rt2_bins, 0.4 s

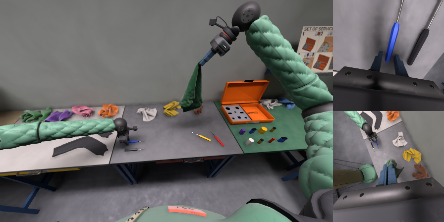R 685 -232 1370, 12 56 -82, 98 -22 0, 2. L 613 250 817, 0 0 -100, -100 1 0, 32. Base. Head -5 44. Camera 146 -8 1582, 71 -6 -70, -9 -100 0

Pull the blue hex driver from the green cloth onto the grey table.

0 128 128 128 128 128 128 246 129 125 170 118 128 130 174 128 128 128 128 128
